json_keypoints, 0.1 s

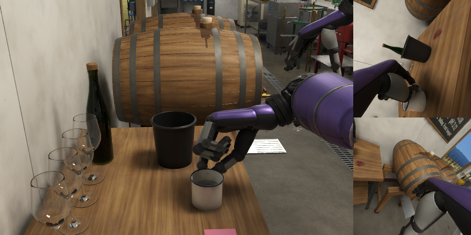R 660 67 1121, 0 0 -100, 100 0 0, 168, tips 26 -18 216, 37 182 218, 7 183 219, -22 184 213, -49 181 180. L 618 749 962, 4 57 -82, -94 -25 -23, 0, tips 42 -88 211, 38 -108 223, 11 -76 129, -17 -70 116, -38 -68 104. Camera 85 1420 1482, 65 -66 -38, -72 -70 -2
{"right": {"points": [659.9, 67.3, 1240.5, 566.0, 67.1, 1120.5, 754.0, 67.2, 1120.6], "thumb": [26.2, -18.5, 216.2], "index": [36.9, 182.3, 218.3], "middle": [6.9, 183.1, 219.3], "ring": [-21.9, 183.8, 212.8], "little": [-49.1, 180.7, 180.0]}, "left": {"points": [612.6, 679.8, 1059.9, 608.3, 746.3, 959.5, 627.1, 751.3, 964.1], "thumb": [42.3, -87.9, 210.9], "index": [38.0, -107.7, 223.1], "middle": [10.8, -75.9, 129.5], "ring": [-17.3, -70.3, 115.6], "little": [-37.7, -68.4, 104.3]}}

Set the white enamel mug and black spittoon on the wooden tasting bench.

{"right": {"points": [659.7, 67.0, 1240.7, 565.8, 66.9, 1120.6, 753.8, 67.0, 1120.8]}, "left": {"points": [612.6, 679.8, 1060.4, 606.0, 745.6, 959.5, 629.1, 751.8, 965.0], "thumb": [40.3, -62.9, 216.9], "index": [37.1, -115.5, 223.0], "middle": [10.8, -75.9, 129.6], "ring": [-17.4, -70.2, 115.7], "little": [-37.3, -68.5, 104.4]}}
